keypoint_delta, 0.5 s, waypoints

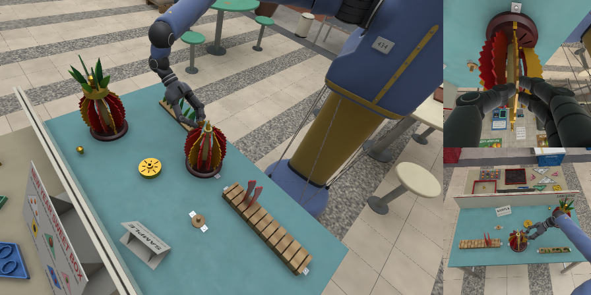R -22 612 648, 60 65 -48, 67 -7 74, 0, tips 0 -12 176, 15 9 178, -15 9 178. Base. Camera 813, 10 76 65, 99 -13 0

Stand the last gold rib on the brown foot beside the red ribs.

R500506500t500510496i500493497m500493497 B500500500
